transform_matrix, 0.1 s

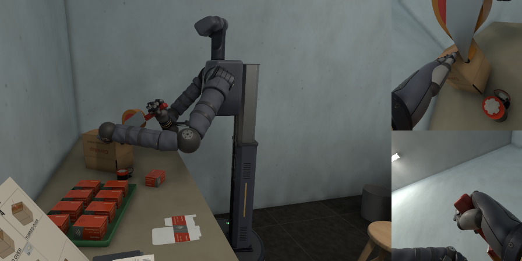R 362 245 1141, 38 90 19, 13 -25 96, 0, tips 19 60 107, 20 40 77, 4 26 75, -8 30 75, -19 25 72. L 559 209 933, 12 -38 -92, -27 88 -40, 30, tips 56 -104 74, 27 -143 97, 4 -154 102, -18 -145 97, -39 -121 88. Base. Camera 254 1364 1320, -7 -97 -25, -100 7 1
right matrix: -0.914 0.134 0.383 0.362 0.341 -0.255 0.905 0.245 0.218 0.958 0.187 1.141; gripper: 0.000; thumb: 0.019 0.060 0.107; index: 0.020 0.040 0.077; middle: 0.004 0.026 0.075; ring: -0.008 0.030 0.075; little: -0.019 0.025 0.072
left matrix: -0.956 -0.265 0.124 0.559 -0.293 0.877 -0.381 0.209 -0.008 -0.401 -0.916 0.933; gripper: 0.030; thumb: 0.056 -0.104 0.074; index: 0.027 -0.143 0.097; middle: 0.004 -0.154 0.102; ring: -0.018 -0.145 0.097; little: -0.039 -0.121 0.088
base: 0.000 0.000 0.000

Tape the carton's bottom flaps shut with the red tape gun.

right matrix: -0.923 0.089 0.373 0.365 0.345 -0.235 0.909 0.244 0.169 0.968 0.186 1.129; thumb: 0.019 0.077 0.095; index: 0.019 0.036 0.071; middle: 0.004 0.026 0.068; ring: -0.008 0.031 0.071; little: -0.018 0.025 0.068
left matrix: -0.958 -0.263 0.113 0.558 -0.286 0.888 -0.359 0.209 -0.006 -0.376 -0.926 0.927; gripper: 0.014; thumb: 0.055 -0.104 0.074; index: 0.028 -0.141 0.101; middle: 0.006 -0.148 0.108; ring: -0.018 -0.145 0.098; little: -0.040 -0.123 0.085
